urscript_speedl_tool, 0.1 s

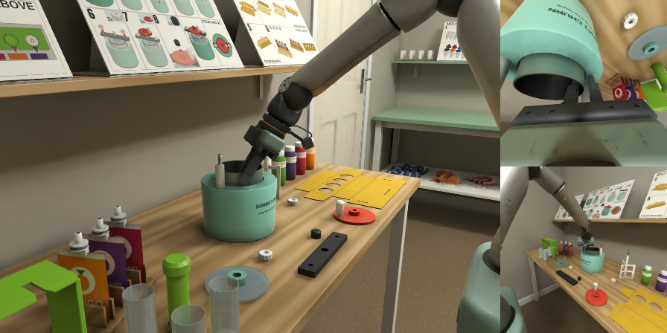R -17 276 887, -53 84 -12, 22 0 -98, 18. Camera 424, 0 27 96, 100 0 0

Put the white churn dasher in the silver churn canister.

speedl(in_tool([-0.006, 0.002, -0.126, 0.00, 0.00, 0.00]), a=5)
rq_move(213)
